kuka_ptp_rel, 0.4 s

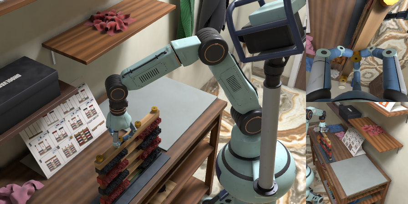R joints -19 17 93 -3 63 -126, 465 161 286, 1 0 -100, -83 56 0, 20, tips 0 -19 132, 15 8 132, -16 9 132. Torso joints 285. Base. Camera 191 1180 1289, 11 -78 -61, -99 -14 -1

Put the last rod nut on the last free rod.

PTP_REL {A1 -0.18, A2 0.28, A3 -0.41, A4 0.18, A5 0.20, A6 51.73}
GRIP(5.2)
SET_middle({middle_x -0.7, middle_y -1.2, middle_z -0.1})
